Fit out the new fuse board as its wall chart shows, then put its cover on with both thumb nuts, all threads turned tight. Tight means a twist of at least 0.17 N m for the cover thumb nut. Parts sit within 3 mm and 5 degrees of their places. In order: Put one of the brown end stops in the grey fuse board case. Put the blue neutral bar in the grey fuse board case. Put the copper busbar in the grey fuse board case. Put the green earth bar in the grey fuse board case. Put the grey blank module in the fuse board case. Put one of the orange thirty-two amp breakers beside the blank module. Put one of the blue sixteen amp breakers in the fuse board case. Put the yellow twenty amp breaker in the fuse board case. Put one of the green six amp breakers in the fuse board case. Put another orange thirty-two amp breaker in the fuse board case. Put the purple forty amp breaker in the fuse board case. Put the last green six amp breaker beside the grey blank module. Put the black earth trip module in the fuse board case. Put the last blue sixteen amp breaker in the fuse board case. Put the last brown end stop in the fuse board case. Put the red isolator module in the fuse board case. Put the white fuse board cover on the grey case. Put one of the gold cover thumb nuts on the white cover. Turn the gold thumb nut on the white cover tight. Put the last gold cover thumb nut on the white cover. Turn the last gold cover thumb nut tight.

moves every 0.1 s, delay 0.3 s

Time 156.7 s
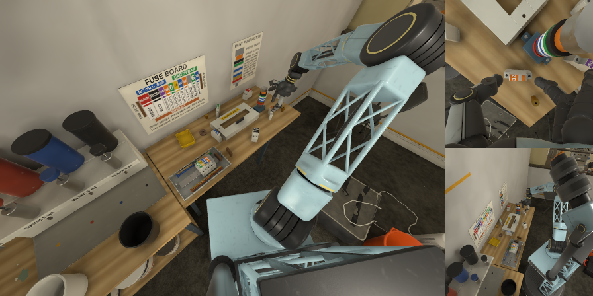C556 R584664443480598505513498599066t500455676i530624657m500544678r470624657e601538340

R501514499t500505500m500495500
R501518499m500495500
R500515500t500505500m500494500
R499509500t500505500m500494500
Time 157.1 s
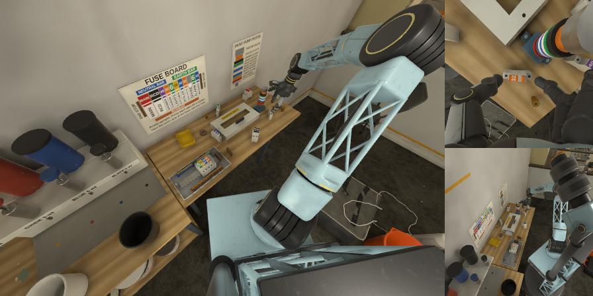C556 R584665443480598505513498599064t500455676i530624657m500543678r470624657e601538340

R500505500t500505500m500494500
Rt500505500m500494500
Rt500506500m500494500
Rt500506500m500494500
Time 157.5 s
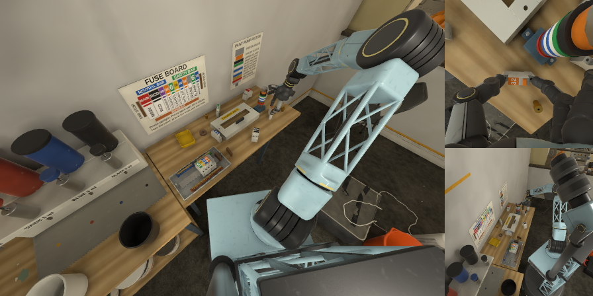C557 R584671443480598505513498599052t500461676i530624657m500536679r470624657e602541342

Rt500506500m500494500
Rt500507498i500499501m500487496r500499501
Rt500522492i500494505m500466485r500494505
Rt500535484i500493506m500448471r500493506
Rt500539482i500492506m500445467r500492506
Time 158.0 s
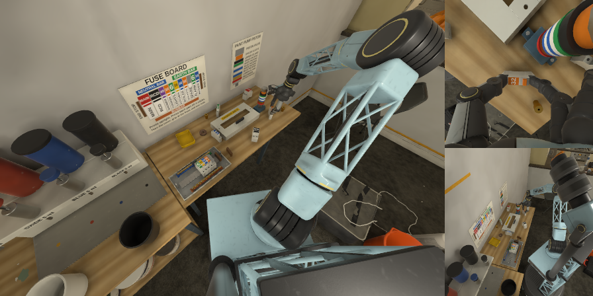C556 R584671443480598505513498599042t500466676i530624657m500531679r470624657e602541342

R500498500t500539482i500492506m500444467r500492506
R500492500t500538483i500492506r500492506
R500482500i500492505r500492505e500493492
R500467500i500492505r500492505e497487487
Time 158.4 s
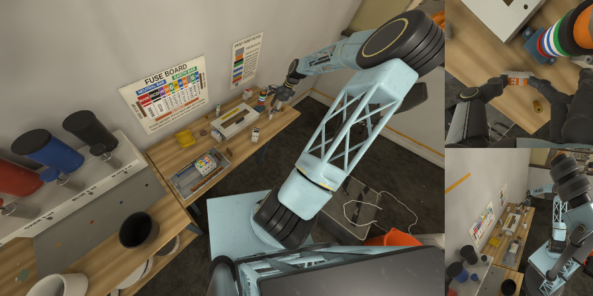C556 R584671443480598505513498599037t500468675i530618663m500529678r470618662e602541342

R500453500i500492505r500492505e493482483
R500444500i500492505r500492505e490480481
R499442499i500492504r500492505e490480481
R495443495500495500500r500492504
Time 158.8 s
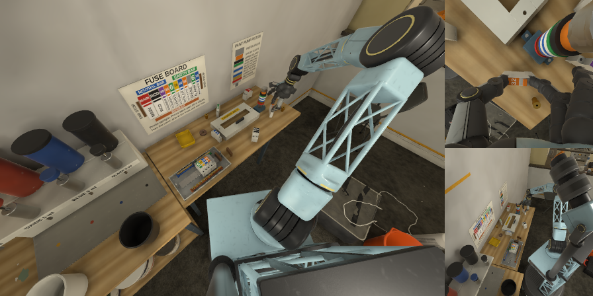C557 R584664443480598505513497599037t500468675i530608669m500529678r470608669e601538340

R487448488500488500500
R475464478500477500500i500496502
R465483469499467501500
R460496463499461501500
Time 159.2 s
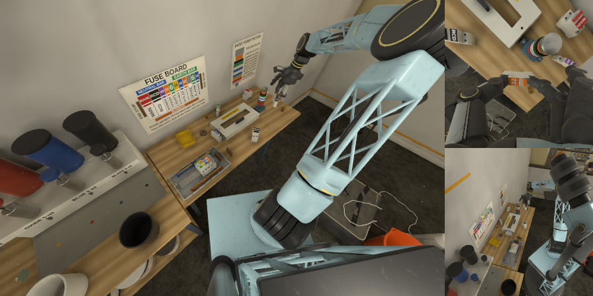C556 R584641442480598505511497599037t500468675i530598675m500529678r470599675e597530332

R459499462499460500500e498493488
R457500461500460500500
R458500462500461500500
R458501462499461501500
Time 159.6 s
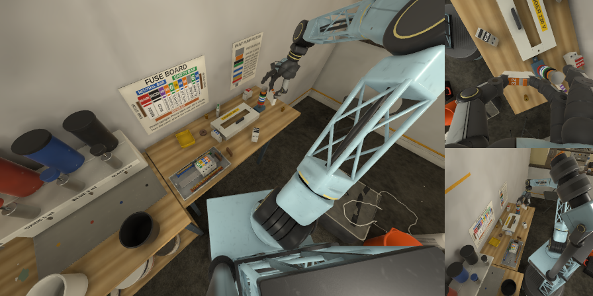C557 R571631430479598497469497595037t500468675i530595676m500529678r470596676e594524324

R458500461499460500500
R458500461499460500500e493494494
R457500461499461500500e494495495
R457501462499461501500
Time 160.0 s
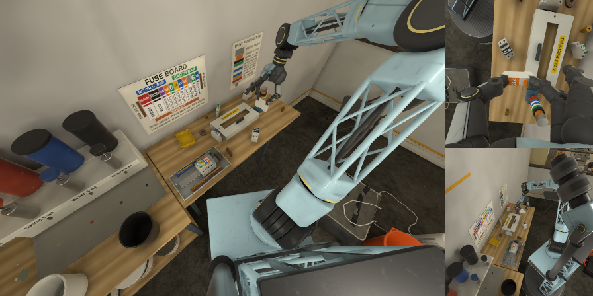C556 R554631415485598487423497564037t500468675i530595677m500529678r470596676e591520320

R458500462499461501500
R458499461500461500500
R458499460500461500500
R458500461500461500500e493497500
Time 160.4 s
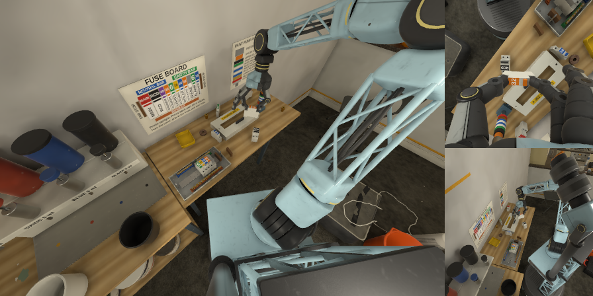C557 R537631398495598480401497512037t500468675i530594677m500529678r470596676e588517317

R458500461499461500500
R458500461499462500500
R457500460499462501500
R458499460499461501500
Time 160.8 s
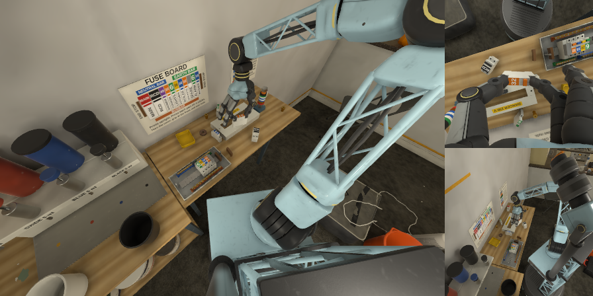C556 R520631382507598481410498457037t500468675i530594677m500529678r470596676e583515315

R459499460499461501500
R459500461500462500500
R459500461500462500500
R459500460500461501500
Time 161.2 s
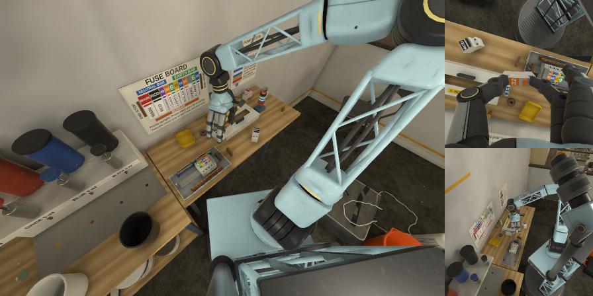C556 R503631365517598487447498415037t500468675i530594677m500529678r470596676e579515317

R459499460499461501500
R459500460499461500500
R460502462499462500500
R465511466499467501500
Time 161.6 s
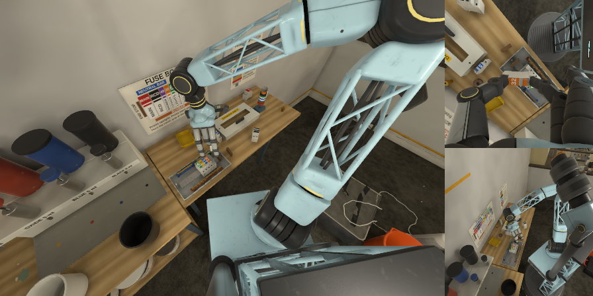C556 R486631349521598499501499400037t500468675i530594677m500529678r470596676e573516323

R472521471499473501500
R482531482500482501500
R491538491500492501500
R498540498
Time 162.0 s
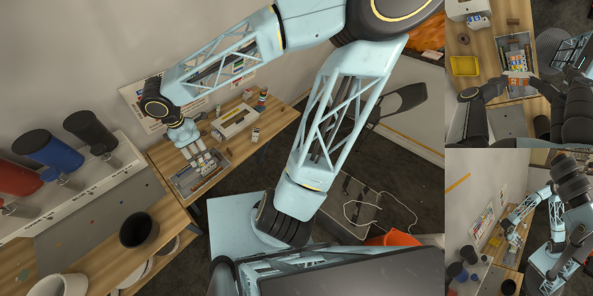C556 R470633334519598509552498415037t500468675i530594677m500529678r470596676e563519332

R500540500
R500539500
R501538500
R501530500
